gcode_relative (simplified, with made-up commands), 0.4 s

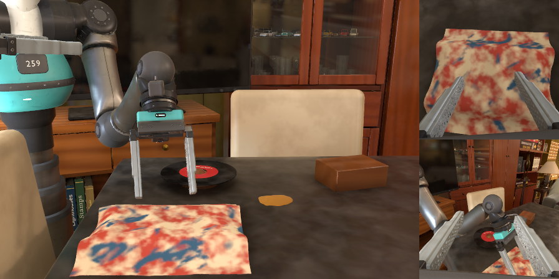R 422 -62 318, -21 98 -7, 98 20 -8, 80. L 505 71 78, 49 -26 -83, -48 -88 -1, 80. Camera 1042 -276 334, -74 62 -26, 64 77 0

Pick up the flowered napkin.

T2 G91 G1 X13.0 Y-6.6 Z-32.6
